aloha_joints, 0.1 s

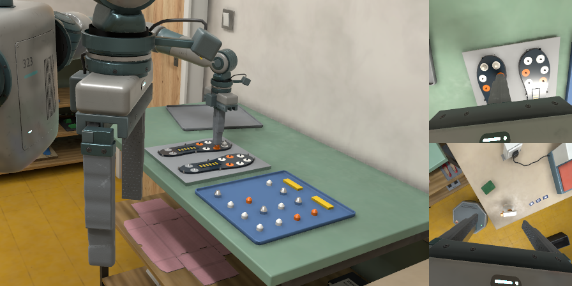R joints 4 125 3 123 -56 78 -152, 393 -456 321, 0 0 -100, 0 -100 0, 128. L joints 66 82 -76 106 -96 81 -121, 475 554 44, 0 0 -100, 57 -82 0, 0. Torso joints 722. Base. Camera 503 -921 595, -2 93 -36, 100 5 7
[1.155, 1.432, -1.334, 1.852, -1.679, 1.417, -2.113, 0.00, 0.070, 2.179, 0.050, 2.138, -0.984, 1.355, -2.645, 1.00, 0.722, 0.000, 0.000, 0.000]

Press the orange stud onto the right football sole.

[1.127, 1.417, -1.351, 1.831, -1.694, 1.379, -2.117, 0.00, 0.055, 2.184, 0.060, 2.134, -0.981, 1.352, -2.645, 1.00, 0.721, 0.000, 0.000, 0.000]
